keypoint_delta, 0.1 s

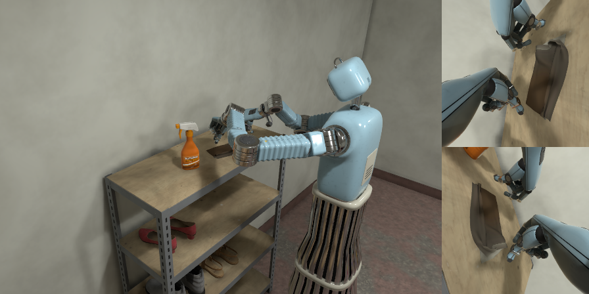R 135 751 1636, 21 90 37, -94 8 33, 15, tips 17 61 127, 16 116 127, 7 70 82, -10 64 71, -21 60 63. L -16 751 1535, -41 90 -16, 12 -12 -99, 14, tips 17 -62 127, 16 -116 127, 7 -70 81, -9 -63 71, -20 -60 62. Camera 2027, 0 46 89, 100 -1 0

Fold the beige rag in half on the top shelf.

R505508495498504500471498510t499490500i500511500m500499500r500500500l501500500 L503508488501503500496498534t499512501i500489500m500501499r499500500l501500500
